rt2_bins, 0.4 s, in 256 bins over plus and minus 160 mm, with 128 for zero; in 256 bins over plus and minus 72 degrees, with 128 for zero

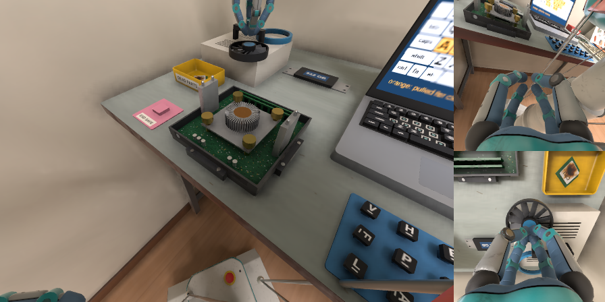R 527 -230 965, 0 1 -100, 96 -28 0, 0, tips 0 -7 124, 8 0 124, 0 6 124, -8 0 124. L 170 100 873, 19 -95 -26, -33 -31 89, 13, tips 0 14 123, 13 0 124, 0 -13 124, -13 0 123. Base. Head -21 50. Camera 148 -28 1065, 60 -23 -77, -36 -93 0

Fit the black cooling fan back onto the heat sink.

0 129 128 128 128 128 128 255 128 128 128 129 128 128 128 129 128 128 128 128 128 128 128 128 128 128 228 128 128 128 128 128 128 128 128 128 128 128 128 128 128 128 128 128
